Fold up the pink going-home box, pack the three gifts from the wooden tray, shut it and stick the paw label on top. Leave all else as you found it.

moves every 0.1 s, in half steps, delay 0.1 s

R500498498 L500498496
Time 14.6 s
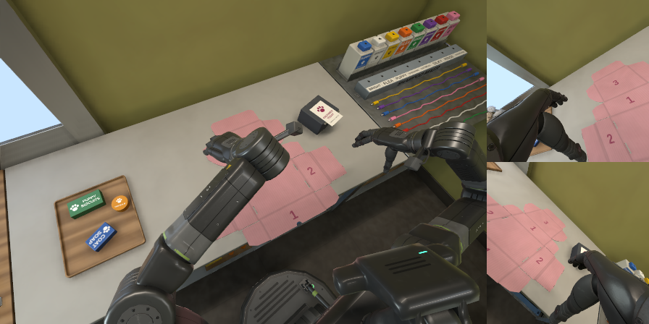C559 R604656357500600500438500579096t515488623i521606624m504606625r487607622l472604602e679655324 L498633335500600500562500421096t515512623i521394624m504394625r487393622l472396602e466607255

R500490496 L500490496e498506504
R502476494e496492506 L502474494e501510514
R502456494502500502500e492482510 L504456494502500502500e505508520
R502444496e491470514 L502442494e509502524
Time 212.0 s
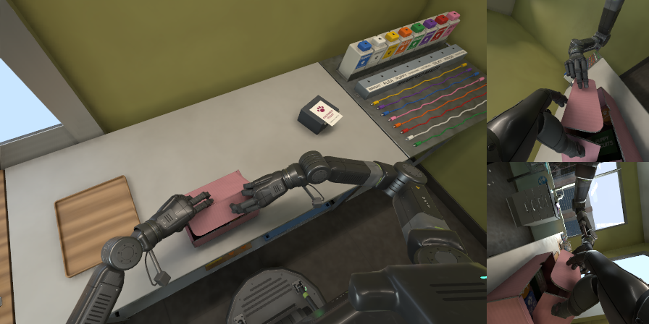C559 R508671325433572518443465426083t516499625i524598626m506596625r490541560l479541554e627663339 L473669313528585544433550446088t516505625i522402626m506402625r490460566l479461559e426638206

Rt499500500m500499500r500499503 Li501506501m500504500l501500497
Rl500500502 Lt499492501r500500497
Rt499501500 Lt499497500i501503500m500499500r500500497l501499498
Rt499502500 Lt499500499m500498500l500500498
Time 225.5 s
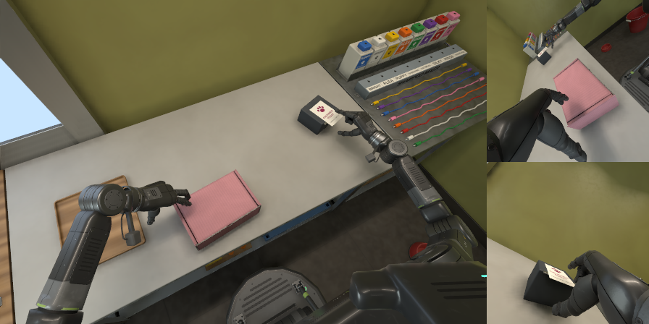C559 R601688416444562556471423556050t515502625i515591627m507544574r490540566l479539560e660676303 L453673315498600499417498445096t515512623i524394624m506394625r490459566l479461560e425628228

Rt500511500i500494499
Rt500512500i500489500
Rt500511500i500488500
Rt500509500i500488500
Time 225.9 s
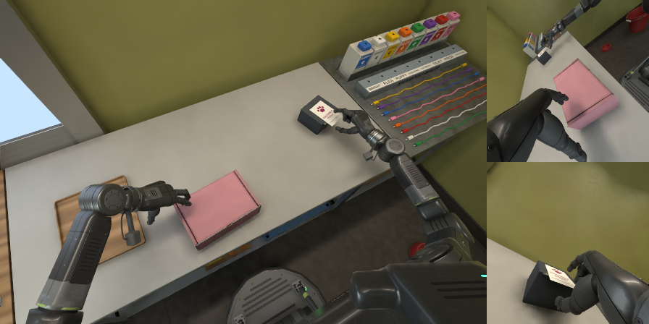C559 R600688417445562556471423556033t515515625i515582625m507544574r490540566l479539560e659676305 L453673315498600499417498445096t515512623i524394624m506394625r490459566l479461560e425628229

Rt500508500i500489500
Rt500505499i500492499m500500499r500500499l500500499
Rt500499500i500499500m499500500r500500501l501500500
Rt500500499i500499500r500500501
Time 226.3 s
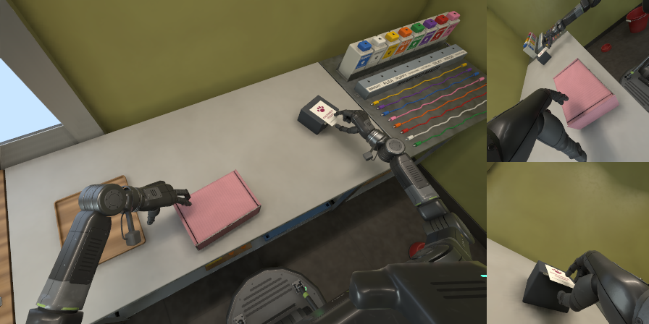C559 R600688417445562556471423556019t515523624i515570625m506544574r490540566l479539559e659676305 L453673315498600499417498445096t515512623i524394624m506394625r490459566l479461560e425628229

Rt501508498i501491498m500500499r500500499l500500499 Lt500493501i500508501m500505500
Rt500504500i499496500m501500500r500500499l500500501 Lt500487501i500514501m500511500
Ri499497501r500499500l500500501 Lt500485501i500514501m500512500
Rt499500501i499500501m500500501r500500501l500500501 Li500512500m500512500
Rt500502500i501496500 Li500512500m500512500
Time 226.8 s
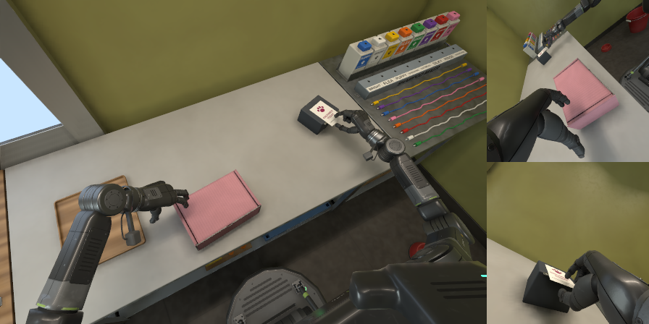C559 R600688417445562556471423556013t515527624i515566625m507544574r490540566l479539560e659676305 L453673315498600499417498445081t515502624i524407625m506404625r490459566l479461560e425628229

Rt500504500i501494500 Li500511500m500512500
Rt500504500 Lt499499498i500511500m500512500
Ri500495500 Lt499493500i500505500m500511500
Rt500503500i500495500 Lt500488500i500504500m500505500
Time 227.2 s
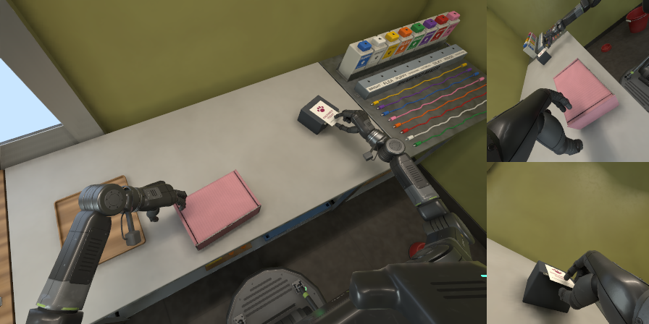C559 R600688417445562556471423556007t515530624i516561626m506544574r490540566l478539560e659676305 L453673315498600499417498445060t515495624i524422626m506419626r490459566l479461560e425628229

Rt500503500i500495500 Lt500489500m500503500
Rt500504500i501494500 Lt500501500i500502500m500502500
Rt500504500i501494499 Lt500495499i499505499m500506499r500500499l500499499
Rt500504500i501496499 Lt500498500i500501500m500501500r500501500l500499500
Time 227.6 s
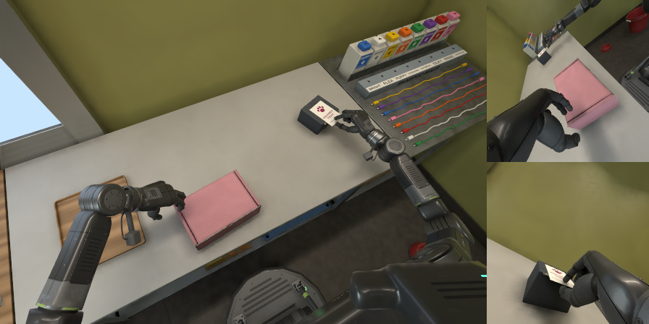C559 R600688417445562556471423556001t515534624i516555626m506544574r490540566l478539560e659676305 L453673315498600499417498445044t515485625i524425626m506425626r490459566l479461560e425628229

Rt500504500i500499499 Lt500495500i500499500m500499500
Rt500505500 Ll500500501
Rt501507498i501493498m500500499l500500499 Lt500498500
R498498500t502518493i504481492m500500497r500500497l501500497
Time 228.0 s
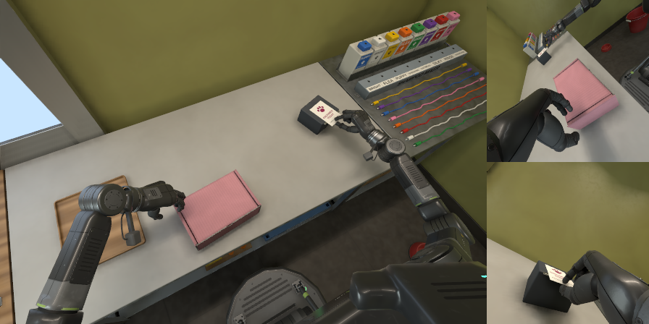C559 R600687417445562556471423556000t515536625i516553625m506544574r490540566l478539560e659676305 L453673315498600499417498445040t515482625i524426625m506426625r490460566l478460560e425628229

Rt503527487i506471485
R496496502t503529486i506472484m500500497r500500497l501501497
R494488504t503529486i506472484m500500497r500500497l501500497 L502500500500502498500
R490480508m500500497r500500497l500500498
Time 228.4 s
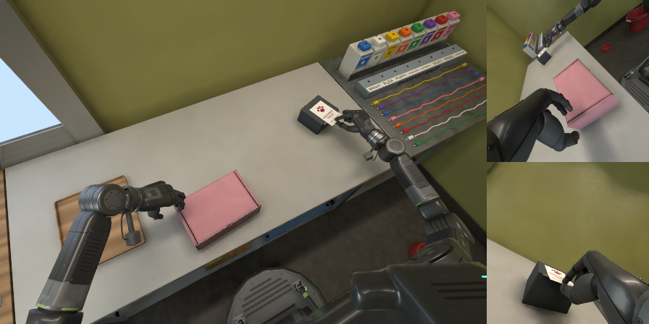C559 R600687417444561556471422556000t515538624i517550625m506544571r490540563l479539557e659676305 L453673315498600499417498445040t515481624i524426625m506426625r490460566l478461560e425628229

R486472511m500500497r500500497l500500498
R483468515498500498500m500500497r500500497l500500498
R481464517496500496500t504525488m500500497l500501498
R483460517496500496500i506472484m500500497r500501497l500501498 L498498500
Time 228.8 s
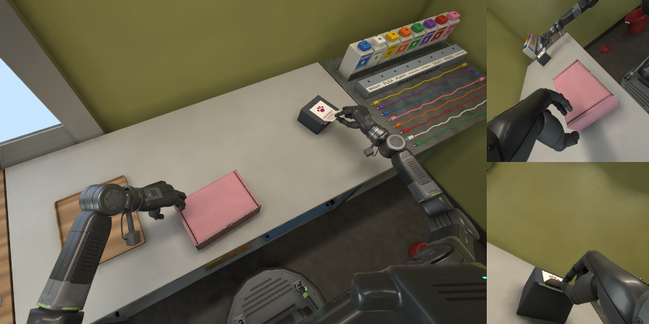C559 R598682419445562556471423556000t515541623i517550625m506544567r490540560l479540554e660672308 L453673315499600499416499445040t515481624i524426625m506426625r490460566l478461560e425629229

R484456513496500496500
R484454511496500496500m500501498l500501498
R484456513496500494500t503522489m500501498r499501499
R486458513494500494500
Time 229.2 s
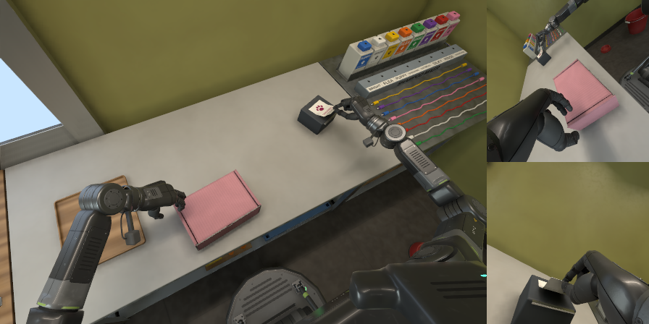C559 R595675422446565554468425559000t515542622i517550625m507544564r490541557l478541552e664660314 L453673315499600499416499445040t515481624i524426625m506426625r490460566l478461560e425629229

R488460510494500494500
R492454506494500494500t504522490i506471483r500502499
R496440502
R496440494
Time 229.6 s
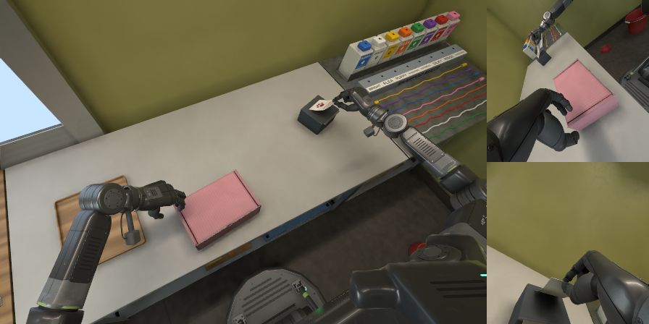C559 R592667424449569551465429562000t514542622i517550625m507545563r490542556l478541551e666646319 L453673315499600499416499445040t515481624i524426625m506426625r490460566l478461560e425629229

R487458484502500500500
R479476477
R475480475502500502500
R475480475502502502500
